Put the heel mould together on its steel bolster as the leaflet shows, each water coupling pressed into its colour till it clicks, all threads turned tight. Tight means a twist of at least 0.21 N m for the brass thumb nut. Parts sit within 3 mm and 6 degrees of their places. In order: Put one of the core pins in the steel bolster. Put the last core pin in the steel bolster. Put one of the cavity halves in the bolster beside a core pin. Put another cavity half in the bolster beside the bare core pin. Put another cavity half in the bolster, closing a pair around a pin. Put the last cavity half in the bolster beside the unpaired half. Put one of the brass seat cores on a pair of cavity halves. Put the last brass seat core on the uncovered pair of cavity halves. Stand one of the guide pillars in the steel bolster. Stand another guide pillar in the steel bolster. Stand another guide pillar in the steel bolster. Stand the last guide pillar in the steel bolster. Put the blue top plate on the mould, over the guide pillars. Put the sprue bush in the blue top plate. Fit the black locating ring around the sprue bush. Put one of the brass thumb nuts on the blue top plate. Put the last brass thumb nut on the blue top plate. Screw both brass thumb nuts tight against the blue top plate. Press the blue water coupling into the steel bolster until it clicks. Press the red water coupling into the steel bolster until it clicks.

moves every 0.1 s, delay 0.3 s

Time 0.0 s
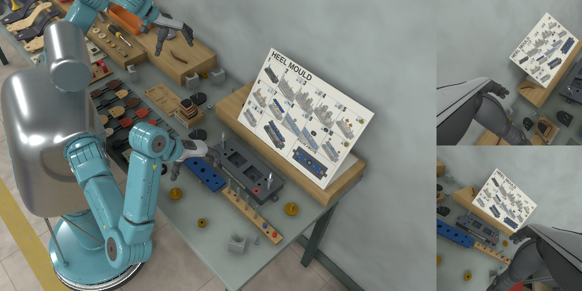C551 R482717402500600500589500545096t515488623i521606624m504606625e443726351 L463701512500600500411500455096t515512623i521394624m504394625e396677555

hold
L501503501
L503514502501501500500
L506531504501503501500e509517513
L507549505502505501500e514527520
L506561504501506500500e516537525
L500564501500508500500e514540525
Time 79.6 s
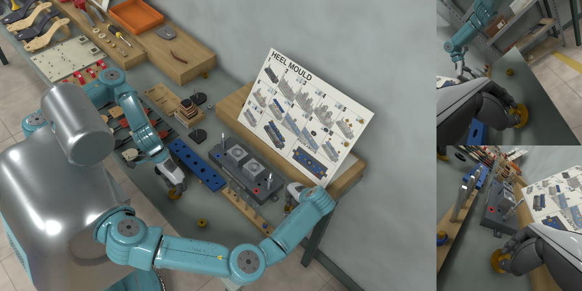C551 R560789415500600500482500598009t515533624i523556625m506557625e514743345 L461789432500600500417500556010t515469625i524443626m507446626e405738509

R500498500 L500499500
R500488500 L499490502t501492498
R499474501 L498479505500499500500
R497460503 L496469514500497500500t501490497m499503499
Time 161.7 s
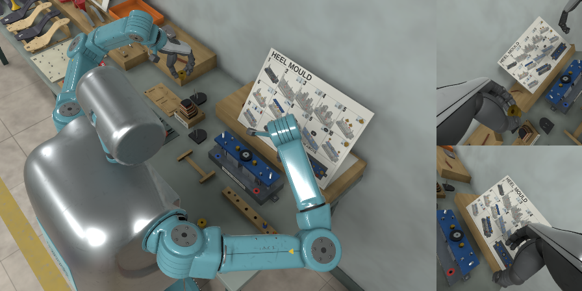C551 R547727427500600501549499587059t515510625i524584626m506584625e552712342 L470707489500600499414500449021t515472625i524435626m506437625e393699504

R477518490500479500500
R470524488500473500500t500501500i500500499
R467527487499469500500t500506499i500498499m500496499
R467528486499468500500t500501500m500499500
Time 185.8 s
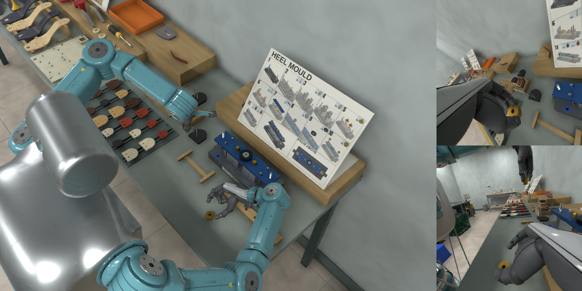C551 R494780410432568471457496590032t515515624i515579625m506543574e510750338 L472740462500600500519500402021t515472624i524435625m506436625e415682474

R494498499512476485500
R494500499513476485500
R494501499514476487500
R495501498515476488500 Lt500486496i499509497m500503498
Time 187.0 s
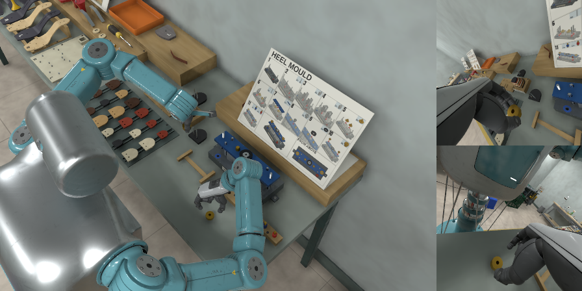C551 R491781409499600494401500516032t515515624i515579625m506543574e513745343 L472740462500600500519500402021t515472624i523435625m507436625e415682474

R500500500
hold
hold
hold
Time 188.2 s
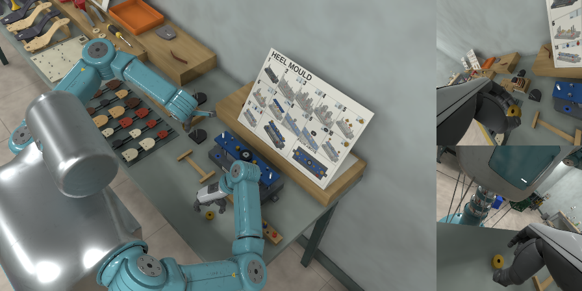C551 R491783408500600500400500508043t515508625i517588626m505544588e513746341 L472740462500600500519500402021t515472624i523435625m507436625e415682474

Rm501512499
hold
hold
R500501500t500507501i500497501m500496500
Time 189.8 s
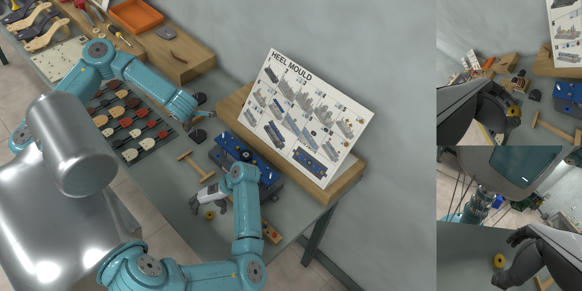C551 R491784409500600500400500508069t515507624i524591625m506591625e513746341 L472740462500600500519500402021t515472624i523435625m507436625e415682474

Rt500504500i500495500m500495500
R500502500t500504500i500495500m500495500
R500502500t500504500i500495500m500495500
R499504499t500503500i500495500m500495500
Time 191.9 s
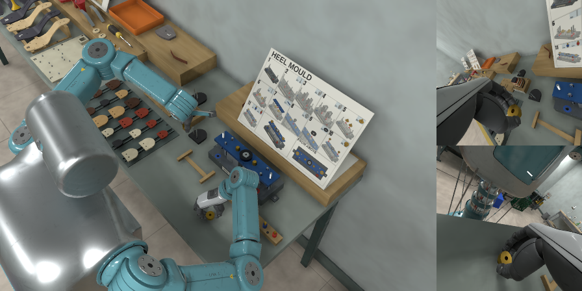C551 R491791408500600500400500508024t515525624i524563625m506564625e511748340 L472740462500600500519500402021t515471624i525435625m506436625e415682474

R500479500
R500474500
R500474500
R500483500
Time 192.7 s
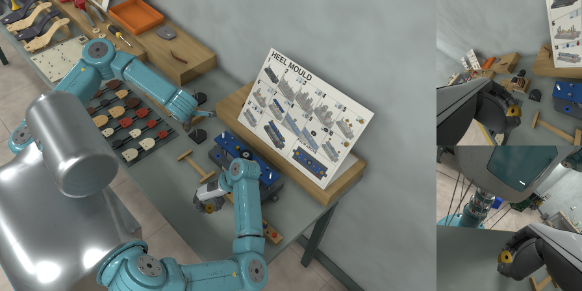C551 R491779408501600500400501508022t515527624i524564625m507564625e514745341 L472740462500600500519500402021t515471624i525435625m506436625e415682474

B517501500
B532502500
B544502501
R502501502 B549502501
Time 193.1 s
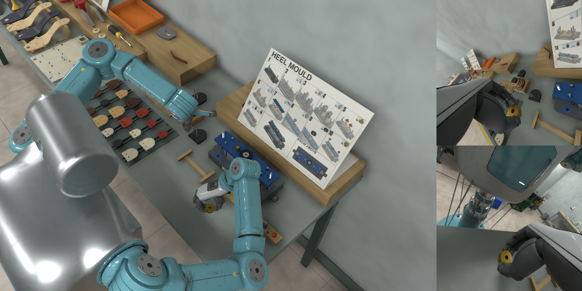C551 R491779409501600500400501508022t515527624i524564625m507564625e514745342 L473740463500600500519500402021t515471624i525435625m506436625e416682474

B546502501
B536502500
B520501500
hold
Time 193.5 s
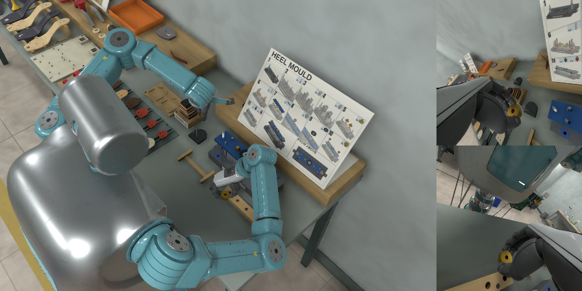C551 R506780423500600500400500508022t515527624i524564625m507564625e527745354 L487740477500600500519500402021t515471624i525435625m506436625e428682486

hold
Lt503487497i498510497m500504499
hold
Rt502514497m499494498
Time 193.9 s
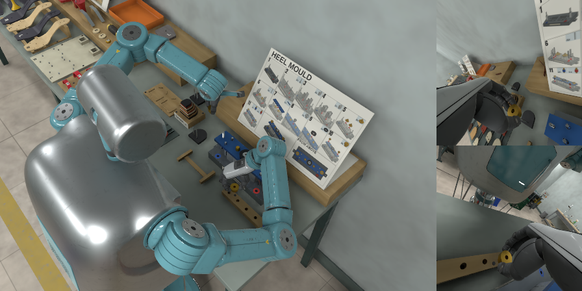C551 R511779428500600500400500508022t515527624i524564625m507564625e534745361 L493740482500600500519500402021t515471624i525435625m506436625e436682493

hold
hold
R503490501500497500500 L503498499500497500500
R508480502500493500500 L506497498500494500500e509493493
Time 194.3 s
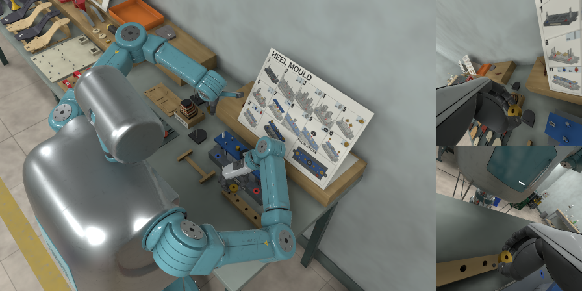C551 R511779428500600500400500508022t515527624i524564625m506564625e534745361 L492740482500600500519500402021t516472624i524435625m506436625e435682493

R518473503500485500500e513471517 L510504496500490500500e515492488
R526471504500476500500e517455523 L512512495500486500500e521496485
R532471506500472500500e514448527 L514519494500484500500e524500483
R533474507500471500500e507449529 L514523494500484500500e525503482
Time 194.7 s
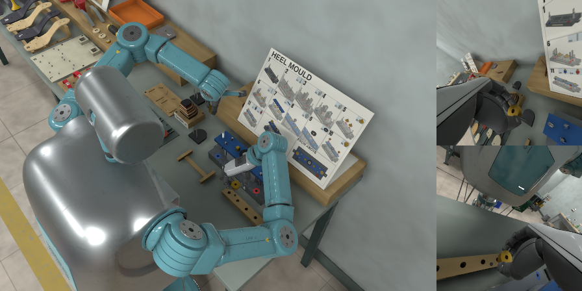C551 R513774428500600500400500500022t516527624i524564625m506564625e535743363 L494740481500600500525500403021t516472624i524435625m506436625e437681492

R533475507500471500500e500450530 L514526494500485500500e524507482
R533476506500471500500e495451530 L513529495500486499500e522514485
R531480506500471500500e489451530 L509526497500490499500
R530486506500473500500e483454530 L504521499
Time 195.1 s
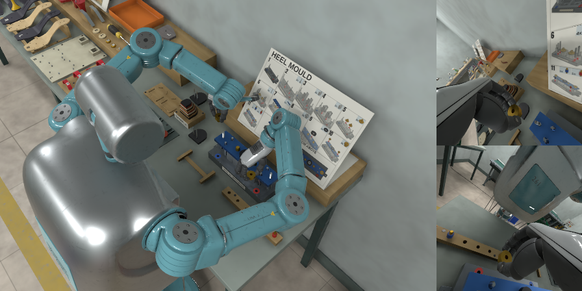C551 R526763430500600500408500460022t516527624i524564625m506564625e541723373 L500748479500600500547500412021t516472624i524435625m506436625e447681485

R522497504500481499500e484473523 L501511500500499500500
R512510502500490499500e488493513 L500504499
R505512500500495499500e495503506 L500500499
R502506500e498501501
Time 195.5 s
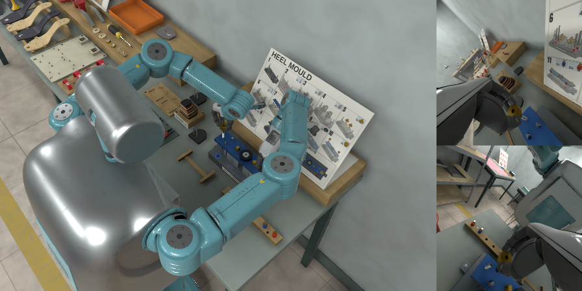C551 R539755433499600500431500428022t516527624i524564625m506564625e536703386 L503758478500600500557500418021t516472624i524435625m506436625e453687480

Re500501500
hold
hold
hold
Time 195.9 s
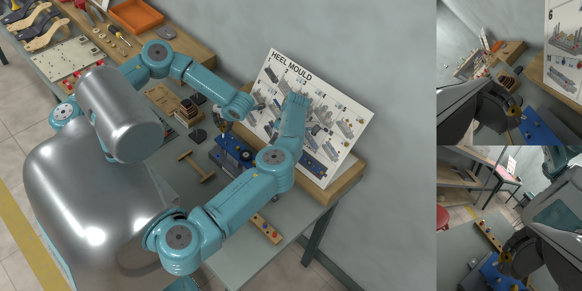C551 R542759433500600500436500424022t516527624i524564625m506564625e533701389 L503759477500600500557500418021t516472624i524435625m506436625e454687480

hold
Lt501486496i498510497
hold
R499500499
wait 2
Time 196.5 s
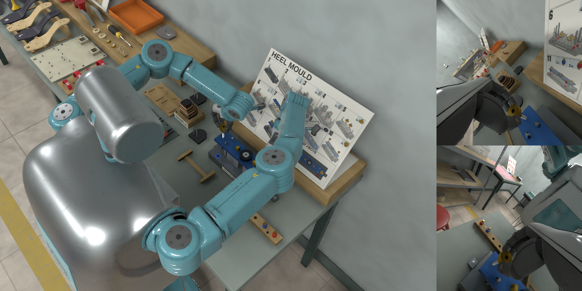C551 R541759433500600500435500424022t516527624i524564625m506564625e533701389 L503759477500600500557500418021t516472624i524435625m506436625e454687480

hold
R500502500500500501500 L500502500501500501500
R500504500t501513497i499491498m500495499 L500504499502500502500
R501506500 L500506499
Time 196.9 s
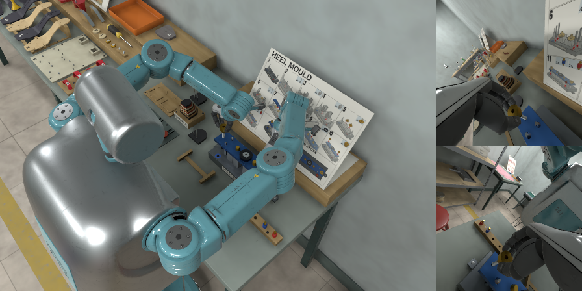C551 R541759433500600500435500424022t516527624i524564625m506564625e534701389 L503759477500600500557500418021t515471624i524435625m506436625e454687480

R501506500 L500506500
R500507500 L500507500
R499508500 L500507500
R499508500 L500508500
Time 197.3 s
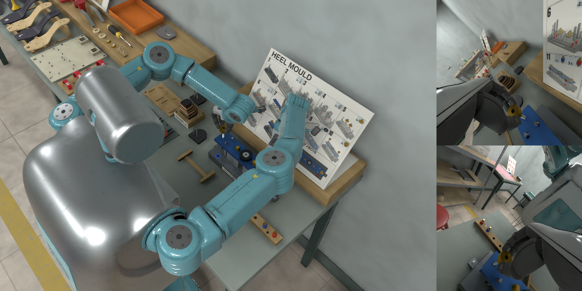C551 R542761433500600500435500424022t515527624i524563626m506564625e533702389 L503761477498600501557502418021t515471624i524435625m506436625e455688479

R500508500 L500508500
R500507500 L500507500
R500506500 L500506500
R500503500
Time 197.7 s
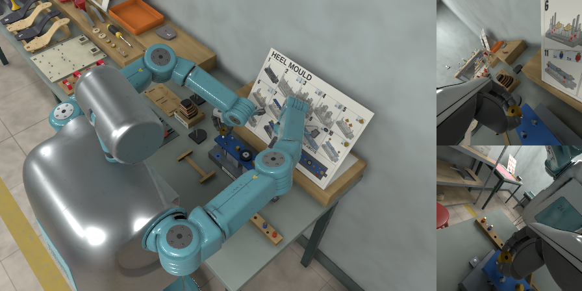C551 R541764433500600500435500424022t515527624i524563626m506564625e533704390 L503764477498600501557502418021t515471624i524435625m506436625e455690479

R500501500
hold
hold
hold
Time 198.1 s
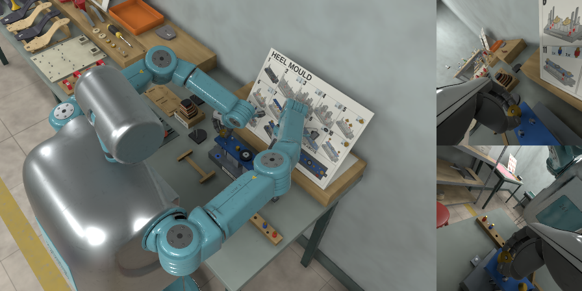C551 R541766433500600500435500424022t515526624i524563626m506563625e532706390 L503766477498600501557502418021t515471624i524435625m506436625e456692479

R499500500500524500500 L499501501499524499500
R499500500500548500500e525501470 L499501502499548499500e477482520
R500501500500559500500 L499501502499558499500
R500501500500560500500e535499446 L500501501499559500500e466482524
R500500500500560500500 L500501501500560500500
R500500500500560500500e526495439 L500501501500560500500e458489524
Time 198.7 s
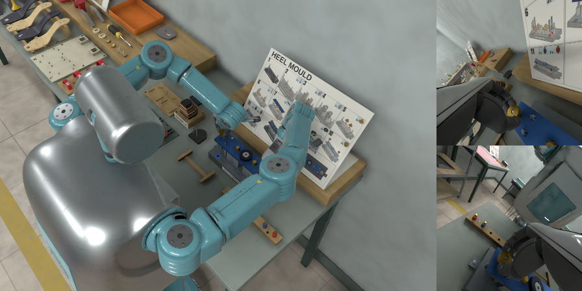C551 R541766433500600500414500449022t515526624i524563626m506563625e537706385 L503766477500600501527501404021t515472624i524435625m506437625e451688483

R500501500501560501500 L500501501499560500500e452498525
R500501500501558501500 L500501501500558500500
R500501500501550501500t503514496i498493497e507481461 L499501501500551500500
R500501500501542500500 L499501501500543500500e478496507
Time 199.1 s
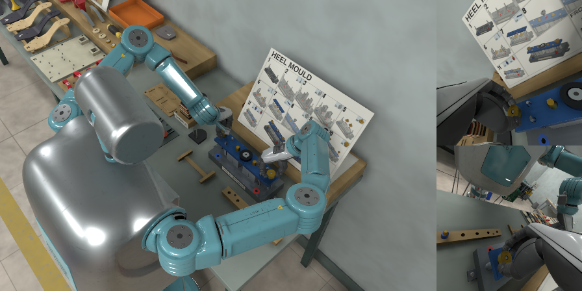C551 R541766433501600499406501533022t514526624i524563626m506564625e549705361 L503766478500600500444500417021t515472624i524436625m506437625e436682493

R500501500500538500500 L500501501499538500500
R500500500500531500500e498469496 L500501501499531500500
R500500500500523500500 L500501500500523500500
R500500500500519500500e497483502 L500501501500519500500e509486492
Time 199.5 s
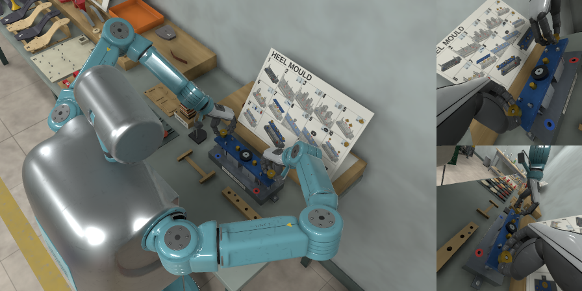C551 R541766433500600500452500588022t514527624i524563625m506564625e553697345 L503766478500600501403500477021t516472624i524435625m506437625e422681499

R500500500500519501500e500496499 L500501501500518500500e501502501
R500501500500518501500e501505497 L501501501500517500500
R500501500500518500500e502512495 L500501501500518500500e485536515
R500500500500521500500e503518495 L500501501500521500500e484546514
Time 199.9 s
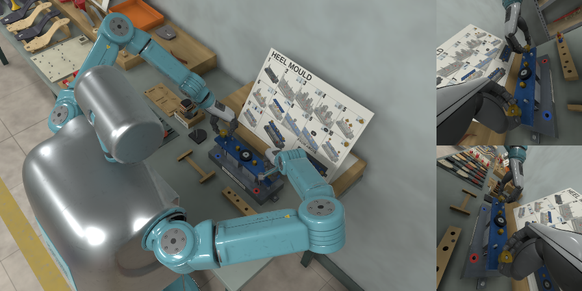C551 R541766433500600500488500599022t514527624i524563625m506564625e552687345 L503766478500600500401500515021t516471624i524435625m506436625e423675496

R500501500500530500500 L500501501500529500500
R501500500500537500500 L500501501500537500500
R501500500500543500500 L500501501500543500500
R501500500500551500500 L500501501500551501500
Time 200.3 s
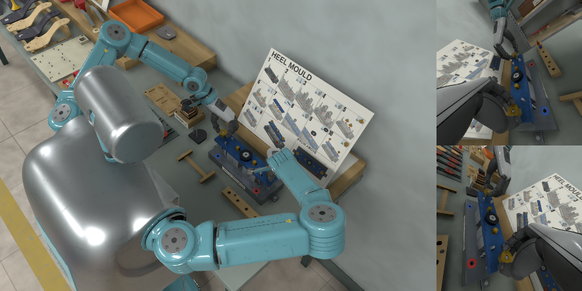C551 R541766433500600500516500599022t514527624i524564625m506564625e553691343 L503766478500600500409500541021t516472624i524435625m506437625e418688501

R501500500500557500500e491508544 L500501501500557501500
R501500500499559500500 L500501500500559500500t500487497i498511497
R501500500499560500500e483509550 L500501500501560500500e558506467
R500500500499560499500 L500501500501560501500
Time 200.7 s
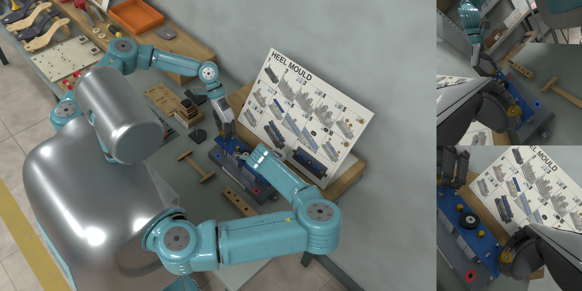C551 R541766433499600500570500571022t515527624i524564625m506564625e552697350 L503766478500600500449500586021t516471624i524434625m506436625e425702500

R500500499499559499500e477497546 L500501500501560501500
R500500499499559500500e476488540 L500501500501559501500
R500499500500550500500 L500501500502550501500
R500500500500528500500 L500500500502528501500
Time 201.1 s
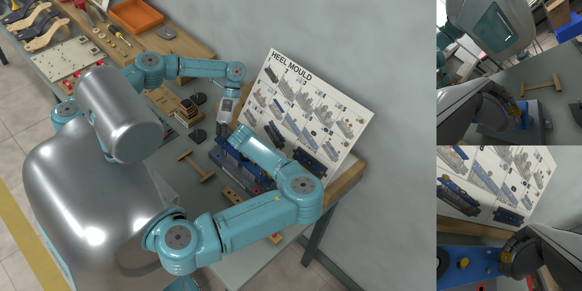C551 R541766433499600501600501492022t515527624i524564625m506564625e546701370 L503766477501600500533500594021t516471624i524434625m506436625e448706487

hold
hold
R500499500500498500500t502511498 Lt500489497i499509497m501503499
R500499500500497500500t501505499i499497499m500498499 L500501501501498500500t500495499i499504499m500501500
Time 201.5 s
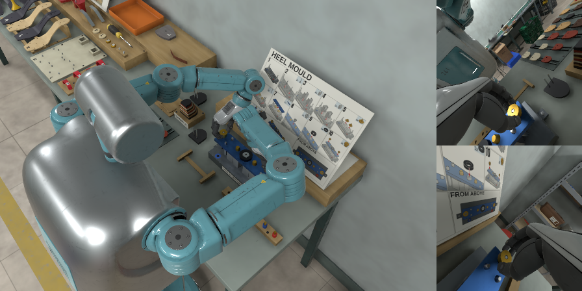C551 R541766433499600500573501432022t515527624i524564625m506564625e539700383 L503766477500600499584500554021t516471624i524434625m506436625e460706474

R500500500500497500500t500499500i500501500m500501500 L500501501500497500500t500501500i500499500m500499500
R500500500500494500500e501494499 L500501501500493500500i500499500
R500500500500475500500t499498500i500502500m500502500 L500501501500475500500t501502500i500498500m500498500
R500500500500454500500t500498500i500502500m500503500 L500501501500454500500t501502500i500498500m500498500e475499529
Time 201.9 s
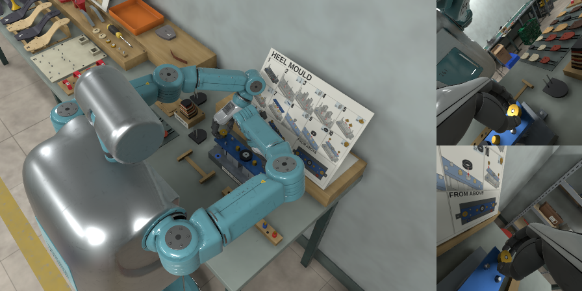C551 R541766433500600500574500433023t516526624i524564625m506564625e539700383 L503766477500600500584500554021t515471624i524434625m506436625e460706474

R500500500501444500500 L499500501500443500500t501503500i500497500m500497500
R500499500501442500500t500500499i500502500m500502500e519484462 L499499501500441500500
R499500500500441500500t500501500i500502500m500502500 L500499501499441499500m500499499
R499500500500441500500e517489454 L500499500499441499500t500501500i500501500e443493534
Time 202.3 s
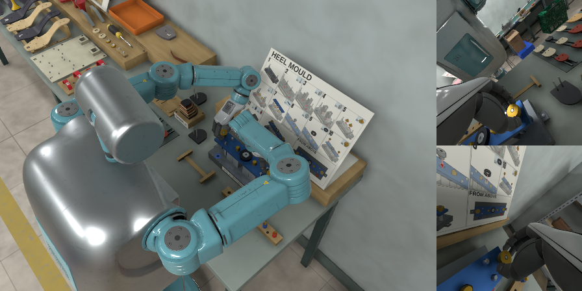C551 R542766433500600500593500463027t516524624i524566625m506566625e542696378 L503767478500600501560499580026t516474625i524432626m506433626e455706480

R500500500500442501500 L499499500499441499500t499500500
R501500500500443501500e510493455 L498499500499442499500e451483520
R501500499501450501500t499500500 L499499499499449499500
R501500499501457501500 L499499499499456499500
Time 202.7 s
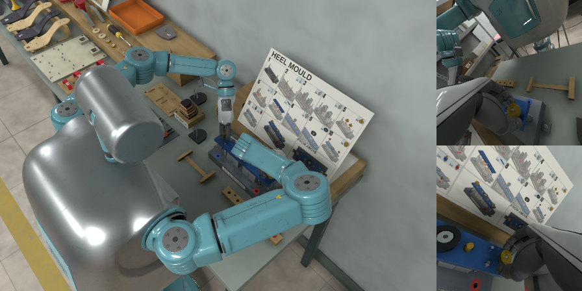C551 R541766433500600500589500546029t516525624i524569625m506569625e549691360 L503767478500600502479498598030t516476625i524430626m506431625e433704496

R501501500500461501500e498481493 L500500499499461499500e490465500
R501500501500467501500 L500500499499467499500
R501498501501474500500 L499499499499473499500
R501499501501476500500m501500500e502507497 L498500499499476500500e501483496
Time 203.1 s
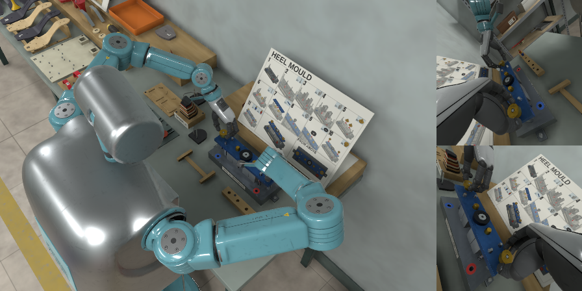C551 R541766433500600499534501594030t515525624i524569625m506569626e552688346 L503767478499600501418498557030t515476625i524431626m506431625e418696502

R501500500500476500500e507527490 L499500499500476500500e496504501
R500501500500474500500e507540489 L501501500500474500500e493523507
R500501499500468500500 L501500500500468500500e493533507
R501500499500463501500 L500499501500462499500e502533503
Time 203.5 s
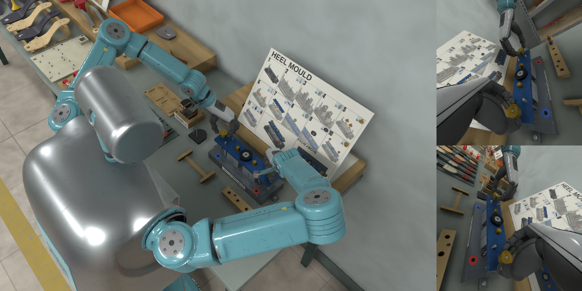C551 R541766433500600500492500600030t515525624i524569625m506569626e551683346 L502766478500600500402500518030t515476625i524431626m506431625e419683500

R500499500500458501500 L501499501501457499500
R500500500501450500500 L501500501500451500500
R500501500501444500500 L501500500500445500500
R500501501500441500500e482510557 L501500499501442500500e548507480
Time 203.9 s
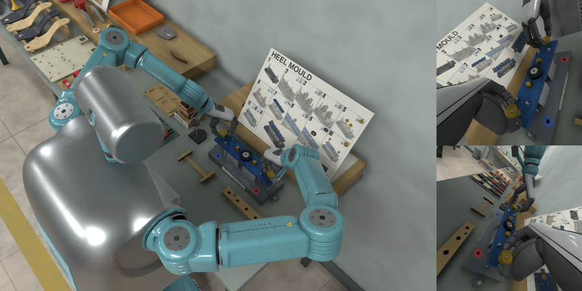C551 R541766433500600500450500586030t515525624i524569625m507569626e553698345 L502766477499600500404499473030t515476625i524431626m506431625e417694502

R500500501500441499500 L500501499501441500500e551502475
R500500501500441499500 L500500499501441501500
R500500500500441499500 L500500499500441501500e544497470
R500500500499441499500 L500501499500441501500e538492470
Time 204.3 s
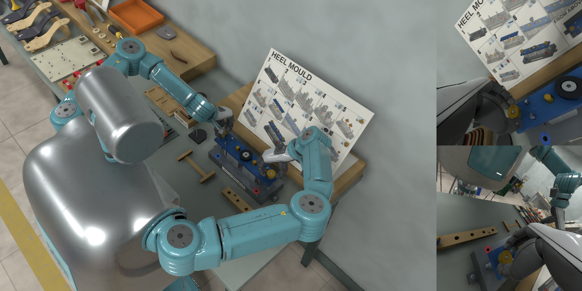C551 R541766433499600501404499526030t515525624i524569625m507569626e549706363 L503766478500600500450500413030t515476625i524431626m506431625e432700497

R500499501499448498500 L501499500501448500500
R500500501499469498500 L500500499500470500500
hold
hold
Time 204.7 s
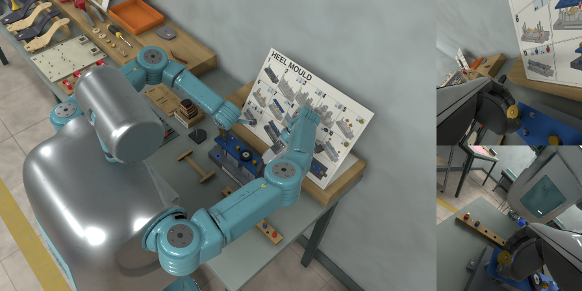C551 R541766433498600501417499444030t515524624i524569625m507569626e536707386 L503766478500600500533500406030t515476625i524431626m506431625e449699485

hold
hold
R500500500500501499500i500499500m500498500 L500500500500501500500t500498500i500502500
R500500500500502499500t500505500i500495500m500494500 L500500500500502500500t500494500i500506500m500504501
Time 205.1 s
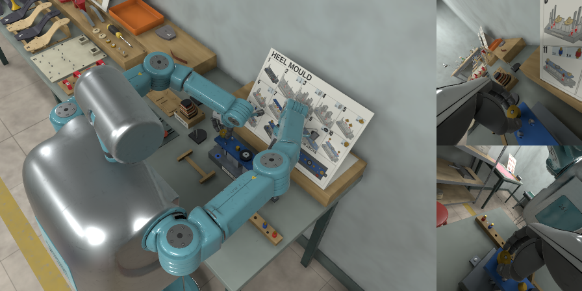C551 R541766433499600500435499424030t515524624i524569625m507569626e532706391 L503766477500600500557500418030t515476625i524431626m506431625e453701482

R501500500500503500500 L500500500500503500500
R501500500500503500500t500499500i500495500m500494500 L500500500500503500500t500499500i500506500m500504500
R500500500500503500500t501500500i500499500m500499500 L500500500500503500500i500501500m500506500
R500500500500507500500t501506498i499498499m499497498 L500500500500507500500
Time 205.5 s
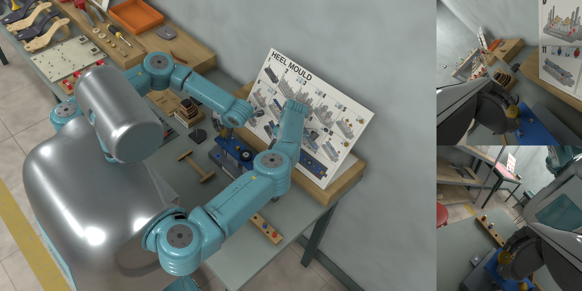C551 R541766433500600500434500425028t515525624i524568625m507567626e532706390 L503766477500600500556500417027t515474625i524433626m506431625e453701482

R500500500500525500500t502513497i499496498m499495497e513499486 L501500500500525500500t500495499i499504499m500501499e490490509
R501501499500545500500t502516496i499494498m499493497 L501500500500545500500t501490498i499507498m500502498
R501500499500556500500i499493498 L500500500500556500500t501486497i499509498m500504498
R501500499500559500500e535498445 L500500500500558500500t501485496m500505498e464484524
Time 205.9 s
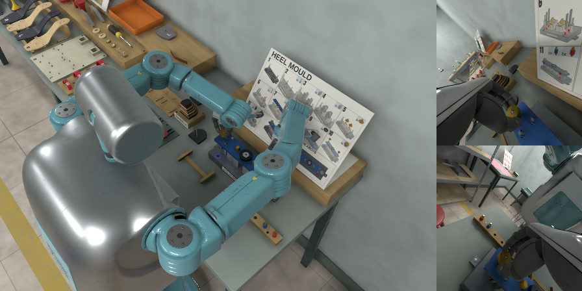C551 R541766433500600500429500429024t515525624i524565625m507564626e533707390 L503766478500600500550500413024t515475625i524435626m506436626e452700483

R500500499500559500500 L500500500500558500500t501484496i498508498m500506498
R500500498500559500500e525494439 L499500500500558500500t501483495i498509497e456488522
R500500498500559501500 L499500500500558500500
R500500498501558501500e513485450 L499500500500557500500
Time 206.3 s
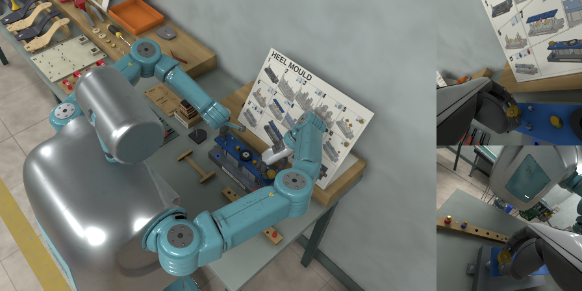C551 R541767433501600500400501495021t514528624i524564625m506563625e545706373 L503767478500600500478500402022t515473625i525437626m506436625e441694492

R499500498501549501500 L499500501500548500500
R499500499501540501500e503476477 L499500501499539500500t501485496e481490503
R499501499500536500500 L500500501499535501500e495482498
R499500499500532500500 L499500501499531501500
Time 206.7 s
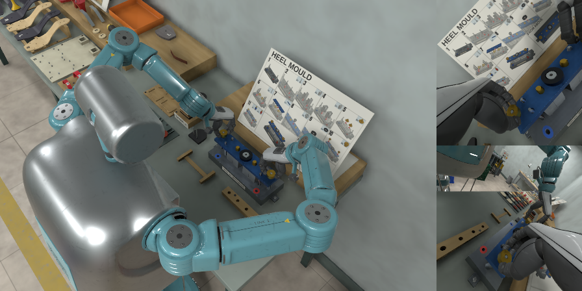C551 R542767433501600499430501572021t513528624i524564625m506563625e552702350 L503767477500600501412500452021t515472624i525436626m506436625e423690500

R499500499500528500500 L500500501499527500500
R499501498500525500500e498485501 L500500501500524500500e499501500
R498501499500524500500e501503496 L501500501500523500500e495519505
R498501499500525500500e503518494 L501500501500524500500e491535508
